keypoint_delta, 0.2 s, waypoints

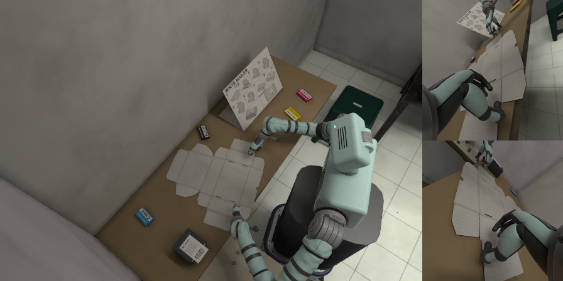R 149 1513 823, -7 100 -6, -81 -9 -58, 17, tips 14 18 90, 14 58 92, 5 37 62. L 37 1514 472, -2 99 13, 16 13 -98, 17, tips 14 -18 91, 14 -58 91, 5 -37 62. Base. Camera 1542, -5 86 52, 100 6 0

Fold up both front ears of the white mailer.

R516502494491501494502499494t501500500i500500500m500500500 L502502495501499504504501495t500500500i500500500m500500500 B500500500
